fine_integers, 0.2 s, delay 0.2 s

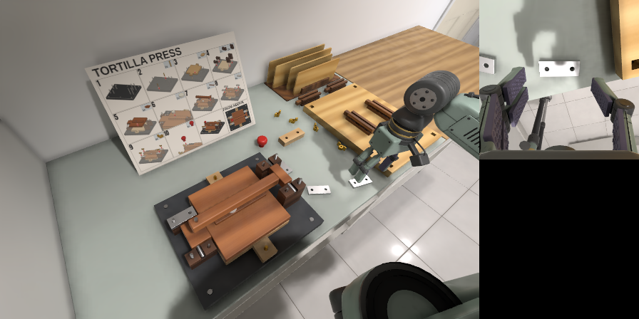R 526 -240 947, 0 0 -100, 4 -100 -1, 79. Base. Camera 261 218 1444, 60 -19 -78, -26 -96 3
52633,-24045,94696,-31359,-676,59,7907,0,0,0

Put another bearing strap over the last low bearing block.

52710,-24148,93382,-31403,-611,6,7907,8,-4,-1
